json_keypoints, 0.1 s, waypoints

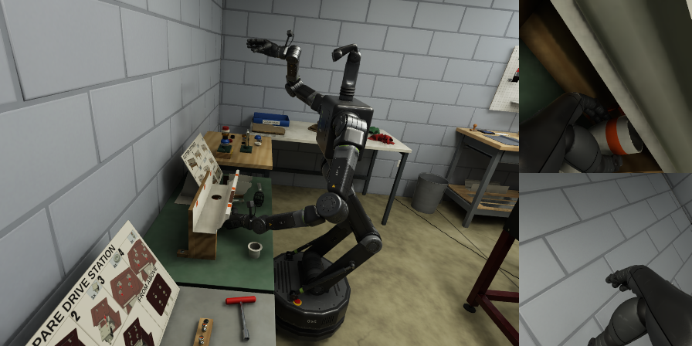R 451 -294 776, 94 30 -15, 34 -87 35, 96, tips 15 -12 123, 21 106 124, 4 106 125, -13 107 122, -28 104 102. L 502 209 87, 44 -90 -2, -85 -42 32, 49, tips 15 -13 124, 24 -75 125, 6 -78 125, -11 -42 56, -22 -42 51. Base. Camera 372 1330 772, -1 -92 -40, -100 -2 9
{"right": {"points": [338.0, -330.0, 794.9, 431.5, -243.2, 756.2, 470.5, -344.6, 796.8], "thumb": [14.9, -12.0, 123.1], "index": [21.1, 105.6, 124.2], "middle": [3.9, 106.3, 125.3], "ring": [-12.5, 106.7, 121.6], "little": [-28.2, 104.4, 102.2]}, "left": {"points": [449.0, 316.9, 88.7, 473.0, 194.7, 97.7, 531.3, 223.9, 76.0], "thumb": [14.8, -13.2, 124.4], "index": [24.0, -75.4, 125.0], "middle": [6.4, -78.5, 125.3], "ring": [-10.6, -42.5, 56.1], "little": [-22.1, -41.9, 50.9]}, "base": [0.0, 0.0, 0.000]}

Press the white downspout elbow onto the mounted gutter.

{"right": {"points": [338.4, -329.6, 795.0, 431.8, -242.8, 756.2, 470.9, -344.2, 796.7]}, "left": {"points": [470.7, 316.2, 88.5, 500.9, 197.2, 95.1, 546.7, 220.0, 78.9], "thumb": [15.5, -36.4, 120.5], "index": [22.2, -64.7, 123.1], "middle": [6.0, -67.4, 122.9], "ring": [-10.8, -42.7, 55.7], "little": [-21.0, -40.2, 51.8]}, "base": [-0.4, 0.1, 0.000]}
